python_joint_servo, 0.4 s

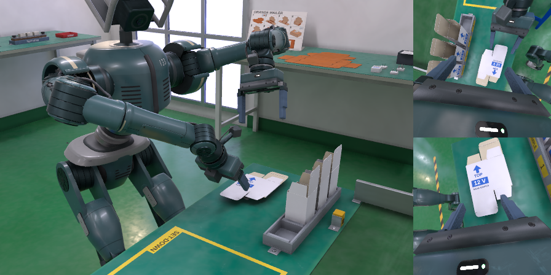R joints 103 26 -118 98 -46 37 -54, 438 26 59, -10 63 -77, 99 14 -1, 79. L joints 114 52 -94 116 -80 68 -15, 455 121 223, 34 -37 -86, -94 -21 -28, 110. Torso joints 255. Base. Camera 1119 -759 589, -65 66 -36, 71 70 1
right.servo_j([1.797, 0.459, -2.060, 1.706, -0.811, 0.648, -0.937])
right.gripper.move(0.079)
left.servo_j([1.982, 0.901, -1.641, 2.026, -1.399, 1.182, -0.257])
left.gripper.move(0.110)
torso.move(0.255)
base.move(0.000, 0.000, 0.000)

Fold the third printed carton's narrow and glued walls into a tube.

right.servo_j([1.710, 0.448, -2.049, 1.647, -0.828, 0.660, -1.023])
right.gripper.move(0.072)
